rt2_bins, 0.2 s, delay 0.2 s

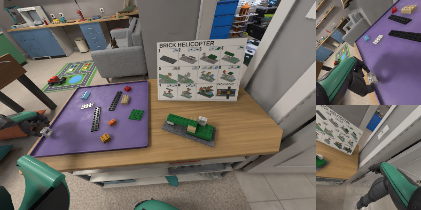R 390 -303 357, 0 0 -100, 100 -1 0, 96, tips 15 -12 123, 21 106 124, 4 106 125, -13 107 122, -28 104 102. L 249 664 46, -1 1 -100, -94 -34 0, 22, tips 15 -21 124, 15 -72 125, 6 -44 74, -10 -40 66, -21 -39 59. Base. Camera 180 33 460, 63 30 -71, 36 -93 -8

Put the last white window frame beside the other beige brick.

0 128 128 128 128 128 128 0 128 128 128 128 128 128 128 128 128 128 128 128 128 128 128 128 128 128 128 128 128 219 128 126 128 128 131 128 128 128 128 128 128 128 128 128 128 128 128 128
